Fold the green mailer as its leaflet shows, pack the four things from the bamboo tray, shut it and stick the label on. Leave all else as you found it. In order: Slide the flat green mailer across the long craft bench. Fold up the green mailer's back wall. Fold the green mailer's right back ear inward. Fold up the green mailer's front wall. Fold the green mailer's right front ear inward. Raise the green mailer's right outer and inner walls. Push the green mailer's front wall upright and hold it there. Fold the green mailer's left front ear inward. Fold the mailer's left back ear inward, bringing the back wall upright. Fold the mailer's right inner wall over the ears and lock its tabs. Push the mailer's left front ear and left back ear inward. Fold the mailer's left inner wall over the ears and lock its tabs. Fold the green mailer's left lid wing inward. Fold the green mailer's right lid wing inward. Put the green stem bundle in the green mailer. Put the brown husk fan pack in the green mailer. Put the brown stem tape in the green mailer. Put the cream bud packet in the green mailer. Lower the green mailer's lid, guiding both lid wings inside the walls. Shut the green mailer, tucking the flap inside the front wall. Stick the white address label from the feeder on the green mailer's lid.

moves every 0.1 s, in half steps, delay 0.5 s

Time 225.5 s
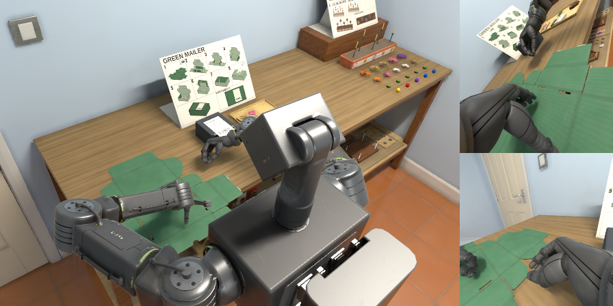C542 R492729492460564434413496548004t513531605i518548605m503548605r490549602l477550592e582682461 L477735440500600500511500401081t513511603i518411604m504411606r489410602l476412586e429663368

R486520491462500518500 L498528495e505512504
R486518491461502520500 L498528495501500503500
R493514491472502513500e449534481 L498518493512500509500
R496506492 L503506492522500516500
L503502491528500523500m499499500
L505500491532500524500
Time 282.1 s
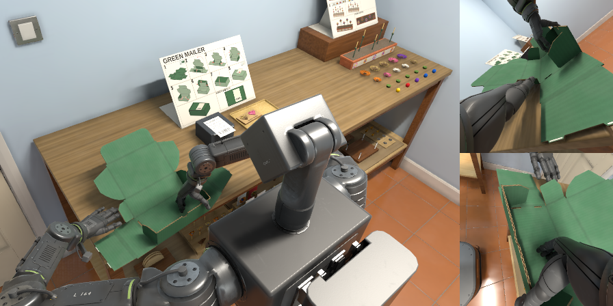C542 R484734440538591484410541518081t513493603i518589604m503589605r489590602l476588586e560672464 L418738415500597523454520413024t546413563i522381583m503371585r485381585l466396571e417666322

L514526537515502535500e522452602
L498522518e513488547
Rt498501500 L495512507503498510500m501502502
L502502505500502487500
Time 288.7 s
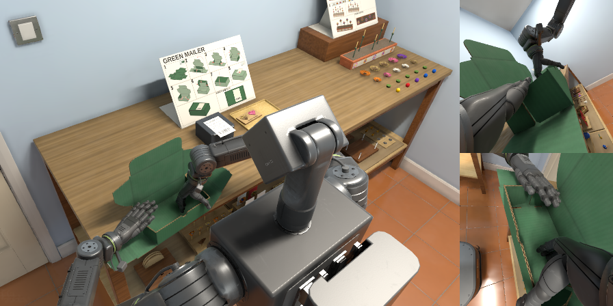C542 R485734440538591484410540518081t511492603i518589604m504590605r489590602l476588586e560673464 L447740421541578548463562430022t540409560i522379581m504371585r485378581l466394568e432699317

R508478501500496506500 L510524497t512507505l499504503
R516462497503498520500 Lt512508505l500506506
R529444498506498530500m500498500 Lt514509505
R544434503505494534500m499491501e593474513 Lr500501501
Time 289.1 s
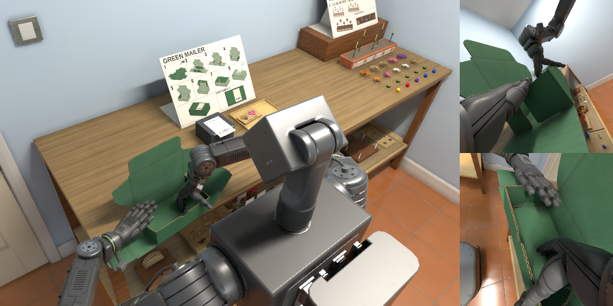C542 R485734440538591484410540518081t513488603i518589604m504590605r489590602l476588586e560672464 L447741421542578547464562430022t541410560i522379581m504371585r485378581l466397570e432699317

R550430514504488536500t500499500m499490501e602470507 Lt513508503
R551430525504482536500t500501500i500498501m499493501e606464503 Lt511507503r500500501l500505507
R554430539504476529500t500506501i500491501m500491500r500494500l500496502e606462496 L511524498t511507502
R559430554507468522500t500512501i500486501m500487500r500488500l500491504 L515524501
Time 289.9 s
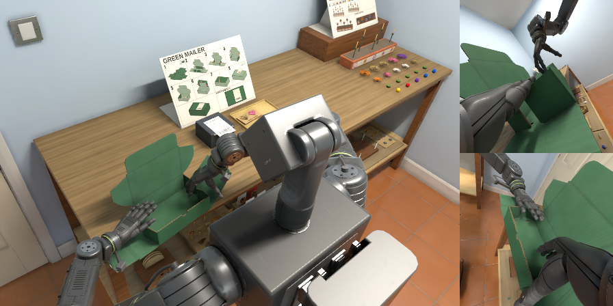C542 R493718443512599490401513510081t513490603i518588605m503590605r489590602l476588586e581667466 L447741421542578547464562430026t548413563i522379581m504371585r485378582l466396570e432699317

R583504594499474519500t500517497i499507501m500511501r500516500l500510495 Lr500500501l499507507
R583510594499476521500t500496499i500505500m500495499r500497499l500497501 Lt508506503l499507507
R571514586501478522500t500496499i500498499m500491499r500492499l500494503 Lt505505504l499506507
R557518572499480519500t500493500i500493499m500491499l500495502 Lt504505504r500501501
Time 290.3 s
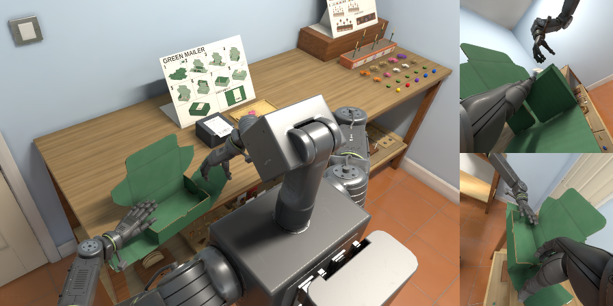C542 R505708456501600497401501489058t513504606i518574605m504574605r489574602l476578591e601660463 L448740422542578547464562430026t549414563i522379581m504371585r485378581l467396571e433700318

R536526552497480520500i500497500l500496501 Lt504504503r500501500l499507507
R517536536493480525500t500506500i500498500r500497500 Lt504504503
R500548523489480530500t500501500i500498500l500501500 Ll499508508
R486556514486480533500t500499500 Lt505504502
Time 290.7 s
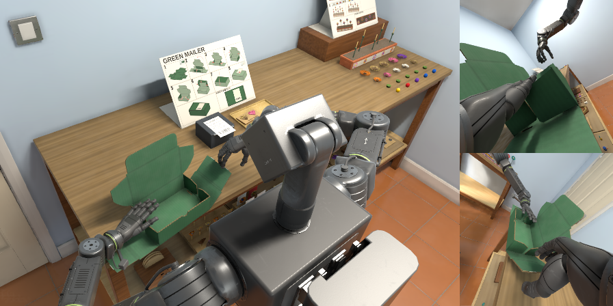C542 R519709472490599495404489475057t513507605i518579606m504575605r489577602l476578590e614660457 L448740422542578547464562430026t550414562i522379581m504371585r485378582l467397571e433700318

R478560507485482535500l499503499e462550510 Lr500499500l499506506
R473562503484482537500e455560507
R478550501489486530500 Lt509505502
R487530500l500501500 Lr500500499
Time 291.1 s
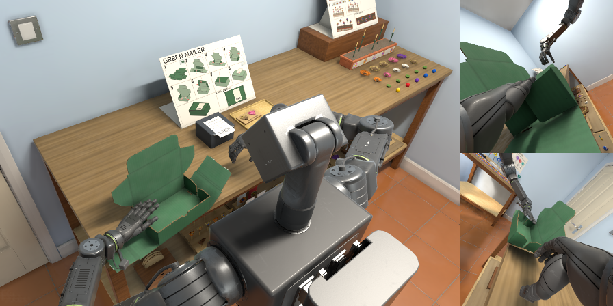C542 R523714479478597491409476465053t513509604i518574605m504573605r489574602l477572592e615662456 L448740422541578547464562430025t547413563i522379581m504371585r485379582l467397572e433700318

Rl500501500 Lr500500499
Lr500500499l498507507
R499500497500500500500 Lt507504502r500500501
Lt506504502r500500501
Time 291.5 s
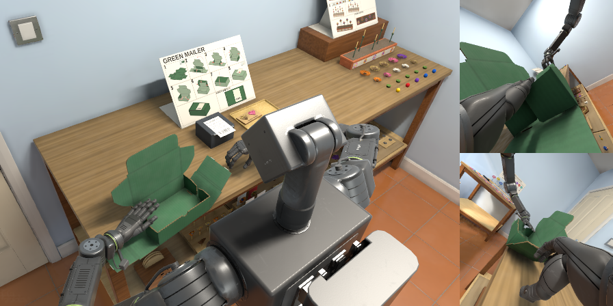C542 R518724480459588477422453458054t513506604i518573605m504573605r489573602l477574592e607673458 L448740423541578547464562430025t545413563i522379581m504371585r485378582l467397572e433700318

R493500495 Lt505503502
R468498484499496502500e482516502 Lt503502502r500500499
R441494468499492504500e469526504 Lt504503502r500500499
R422492457497490503500
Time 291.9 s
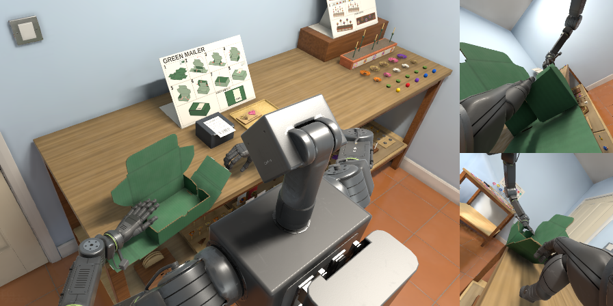C542 R518726480456587476424450458054t513506604i518573605m504573605r489573602l477574592e606675458 L448740422541578547464562430025t546413563i522379581m504371585r485378581l466397571e433700318

R418490451497490503500 Lr500499499l500506507
R420486445496490505500 Lt506504502
R424482440495490507500 Lt507504502r500499498
R427482439498492506500e461508509 Lr500498497l499507508
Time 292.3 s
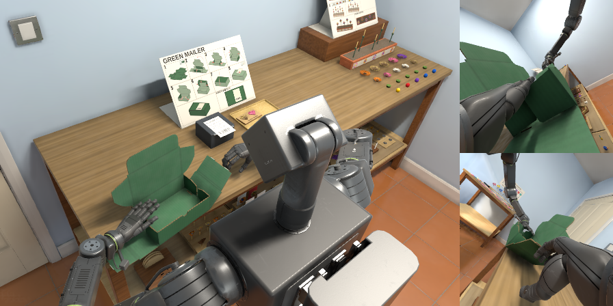C542 R514725477456586475426449456054t513506604i518573605m504573605r489573602l477574592e603677458 L449740422541578548464562430024t544412562i522379581m504371585r485379583l466397571e433700318

R428486440500490500500 Ll499508508
R430496447507488492500 Lt506504502r500499498l498508508
R434508454515484482500
R442514466522484474500 Lt506503502l498507507
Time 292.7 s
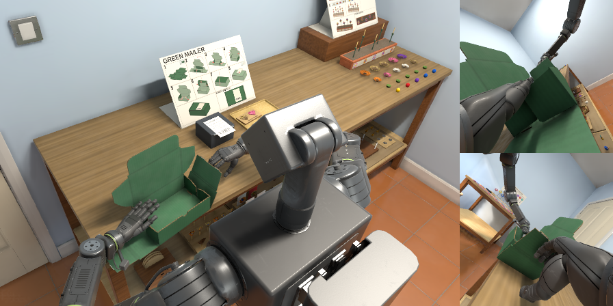C542 R502724470456585470429447454054t513506604i518573605m504573605r489573602l477574592e597680459 L449740422541578548464562431024t542412562i522379581m504371585r485378582l467395570e433700318

R451518476526484469500i500507500
R463518484529486466500i500505500 Lt507504503
R471518492532488465500i500502500e437456515 Lt505503502
R477520498534490466500i500499500 Lr499498497
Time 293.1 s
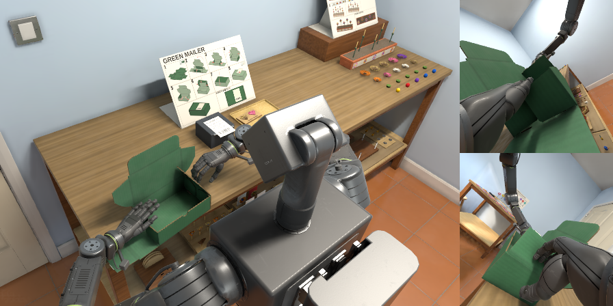C542 R489722459461587469432450447051t513506604i518567605m504572605r489573602l477574592e587680461 L449740423541578548464562430024t541411562i522379581m504371585r486379583l467397572e433700318

R482520502533492467500t500503500i500496500m500497501r500497500l500498500 Lt505503502l498508507
R487522502527496472500t500505500i500494500m500495500r500495500l500496500 Lr499498496
R492522499521498478500t500505500i500494500m500495500r500495500 Lt505503502r499498496l497507506
R498522499t500505500i500495500m500495500r500495500l500497500 Lt505503502r500498496l497507506
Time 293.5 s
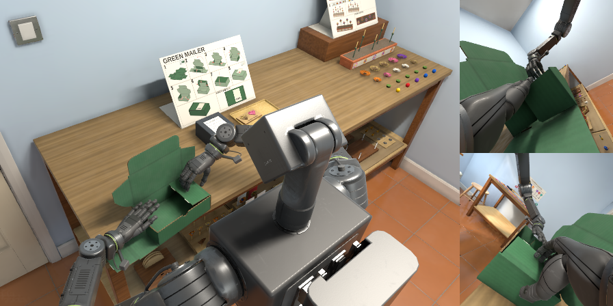C542 R482725456480596481430473434054t513506604i518574605m504572605r489573602l477574592e575675464 L449740422541578548464562430024t542411562i522379581m504371585r486379584l467397571e433700318

R501524503507500494500t500504500i500495500m500501500r500495500l500496500 Lt504503502r500498496
R505526504t500504500i500501500r500495500 Lr500498495
R504526506t500504500r500495500l500497500 Lr499497494
R506524507t500504500i500502500r500499500l500496500 Lr500498495l498506506
